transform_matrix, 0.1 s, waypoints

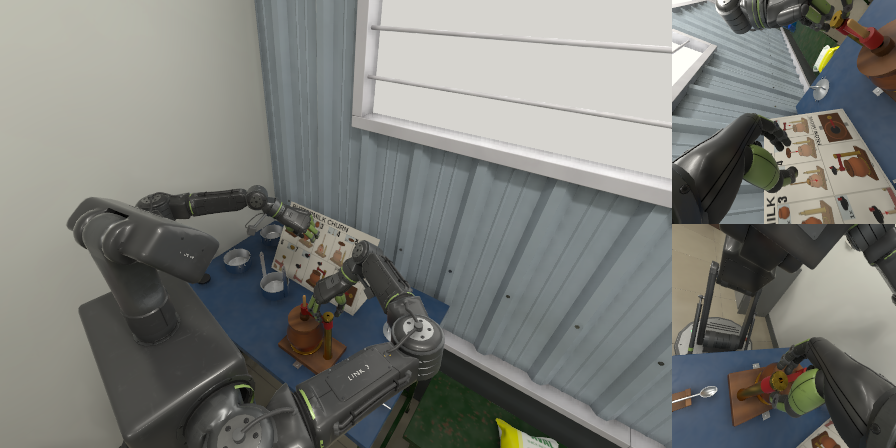R 406 15 220, 0 1 -100, -86 51 0, 35, tips 15 22 124, 23 72 126, 6 72 125, -10 40 66, -22 39 59. L 542 275 281, 50 5 -87, -33 94 -13, 32, tips 15 -23 124, 23 -70 125, 7 -70 126, -10 -40 66, -22 -39 60. Base. Camera 6 -424 961, 56 59 -58, 73 -68 2
right matrix: -0.513 -0.858 0.001 0.406 -0.858 0.513 0.010 0.015 -0.009 0.005 -1.000 0.220; gripper: 0.035; thumb: 0.015 0.022 0.124; index: 0.023 0.072 0.126; middle: 0.006 0.072 0.125; ring: -0.010 0.040 0.066; little: -0.022 0.039 0.059
left matrix: -0.803 -0.328 0.498 0.542 -0.348 0.936 0.054 0.275 -0.484 -0.130 -0.866 0.281; gripper: 0.032; thumb: 0.015 -0.023 0.124; index: 0.023 -0.070 0.125; middle: 0.007 -0.070 0.126; ring: -0.010 -0.040 0.066; little: -0.022 -0.039 0.060
base: 0.000 0.000 0.000

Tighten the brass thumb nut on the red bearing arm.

right matrix: 0.189 -0.982 -0.001 0.406 -0.982 -0.189 0.003 0.015 -0.003 0.001 -1.000 0.218; thumb: 0.015 0.021 0.124; index: 0.024 0.072 0.126; middle: 0.006 0.071 0.125; ring: -0.010 0.041 0.066; little: -0.021 0.039 0.060
left matrix: -0.808 -0.322 0.494 0.542 -0.343 0.938 0.051 0.275 -0.480 -0.128 -0.868 0.280; gripper: 0.033; thumb: 0.015 -0.022 0.124; middle: 0.006 -0.071 0.125; ring: -0.010 -0.041 0.065; little: -0.021 -0.040 0.059
